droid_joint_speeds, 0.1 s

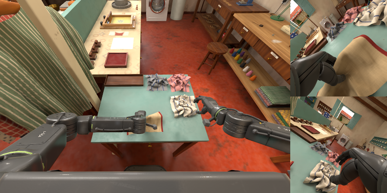R joints 10 84 -48 137 -4 -43 95, 416 -263 1002, 30 18 -94, 95 0 31, 40, tips 13 13 105, 20 65 106, 5 66 105, -8 34 55, -18 33 50. L joints 45 23 -96 101 6 -75 93, 419 12 828, 0 0 -100, -100 4 0, 13, tips 13 -25 104, 20 -50 105, 6 -51 105, -8 -35 49, -18 -34 44. Torso joints 839. Base. Head 0 54. Camera 126 -2 1499, 58 0 -81, 0 -100 0

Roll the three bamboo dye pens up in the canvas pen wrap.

[0.00, 0.00, 0.00, 0.00, 0.00, 0.00, 0.00, 0.51, 0.000, 0.000, 0.000, 0.000, 0.000, 0.000, 0.000, 0.000, 0.000, 0.000, 0.000, 0.000, 0.000, 0.000, 0.000, 0.03, 0.06, 0.03, 0.13, 0.03, -0.07, -0.03, 1.00, 0.000, 0.000, 0.000, 0.000, 0.000, 0.000, 0.000, 0.000, 0.000, 0.000, 0.000, 0.000, 0.000, 0.000, 0.000, 0.000, 0.000, 0.000, 0.00, 0.00, 0.00]
